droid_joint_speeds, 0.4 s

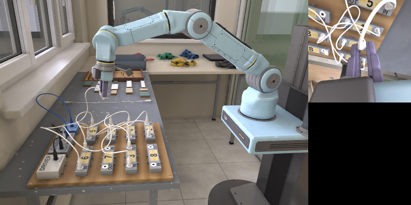R joints -10 52 -5 55 -15 79 -46, 738 105 194, 11 6 -99, 47 -88 0, 10. Torso joints 469. Camera 641 968 500, -10 -92 -37, -99 10 2

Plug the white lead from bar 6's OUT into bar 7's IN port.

[-0.53, -0.31, -0.35, 0.80, 0.47, -1.43, 1.55, 1.00, 0.000]
